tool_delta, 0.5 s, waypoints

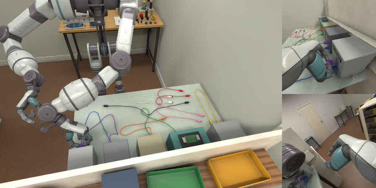R -533 782 471, 66 44 -62, -68 -1 -73, 12, tips 22 35 153, 23 80 155, 8 55 93. L -283 864 357, 12 89 -44, -98 2 -21, 6, tips 25 -38 133, 27 -74 136, 9 -56 78. Base. Camera 943, 3 76 65, 100 -4 0

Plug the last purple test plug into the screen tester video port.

R500500500500500500501t500499501i500501500m500500500 L509502503500501502494t501490496i502511494m500499499
